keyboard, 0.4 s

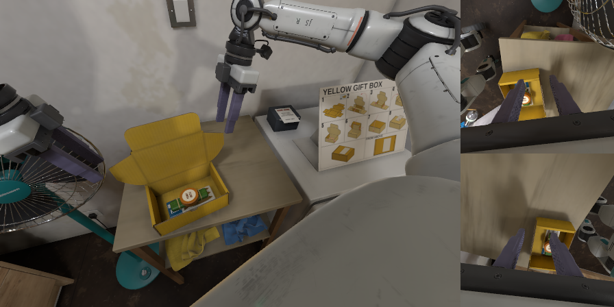R -17 298 415, -21 97 -11, 46 0 -89, 51. L -323 317 260, 23 97 12, -46 0 89, 50. Base. Head -33 46. Camera 1368, 0 72 70, 100 0 0

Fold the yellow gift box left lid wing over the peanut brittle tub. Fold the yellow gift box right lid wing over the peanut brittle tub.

R> a7 f21 s2 x9 L> d5 f21 w4 l1 x8
